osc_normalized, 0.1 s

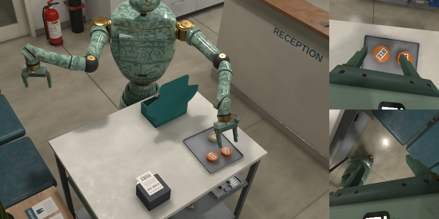R 430 -547 188, 0 0 -100, 0 -100 0, 110. L 722 444 89, 46 22 -86, 44 -90 1, 85. Base. Camera 1922 21 1466, -72 5 -69, 2 100 5

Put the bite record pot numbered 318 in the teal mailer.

[0.000, 0.000, 0.000, 0.000, 0.000, 0.000, -1.00, 0.000, 0.000, 0.000, 0.000, 0.000, 0.000, -0.54, 0.000, 0.000, 0.000]
